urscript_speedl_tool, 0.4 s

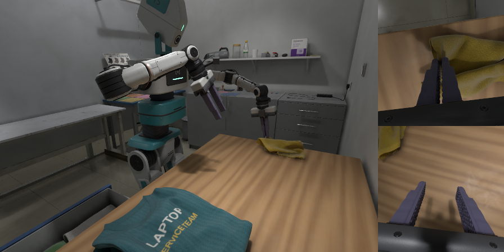R 121 212 825, 47 88 7, -40 28 -87, 55. L 435 434 1118, 16 98 -10, 83 -19 -53, 5. Base. Camera 1299, -1 31 95, 100 3 0

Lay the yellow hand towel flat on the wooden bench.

speedl(in_tool([0.000, -0.004, -0.006, 0.11, 0.09, -0.20]), a=5) # right
rq_move(145) # right
speedl(in_tool([-0.020, 0.048, -0.111, -0.12, -0.01, 0.00]), a=5) # left
rq_move(255) # left
set_base([0.000, 0.000, 0.000])
